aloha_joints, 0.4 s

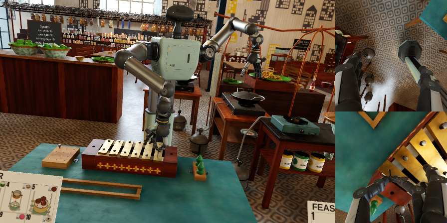R joints 87 40 -111 83 -71 2 -67, 545 -294 959, -7 -3 -100, -94 -35 7, 6, tips 0 -13 143, 23 78 145, 0 10 145, -23 77 145. L joints 21 134 -11 127 -74 40 -150, 313 464 1305, 0 0 -100, 0 -100 0, 126, tips 0 76 145, 23 -74 147, 0 -74 147, -23 -74 147. Torso joints 892. Base. Camera 1542 -759 1517, -85 43 -31, 42 90 9
[0.365, 2.334, -0.198, 2.218, -1.283, 0.704, -2.611, 1.00, 0.000, 0.076, 0.145, 0.023, -0.074, 0.147, 0.000, -0.074, 0.147, -0.023, -0.074, 0.147, 1.515, 0.705, -1.938, 1.454, -1.232, 0.032, -1.170, 0.04, 0.000, -0.013, 0.143, 0.023, 0.078, 0.145, 0.000, 0.010, 0.145, -0.023, 0.077, 0.145, 0.892, 0.000, 0.000, 0.000]

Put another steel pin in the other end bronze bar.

[0.365, 2.334, -0.198, 2.218, -1.283, 0.704, -2.611, 1.00, 0.000, 0.076, 0.145, 0.023, -0.074, 0.147, 0.000, -0.074, 0.147, -0.023, -0.074, 0.147, 1.495, 0.698, -1.942, 1.436, -1.213, 0.024, -1.178, 0.00, 0.000, 0.013, 0.128, 0.023, 0.078, 0.145, 0.000, -0.028, 0.119, -0.023, 0.077, 0.146, 0.893, 0.000, 0.000, 0.000]
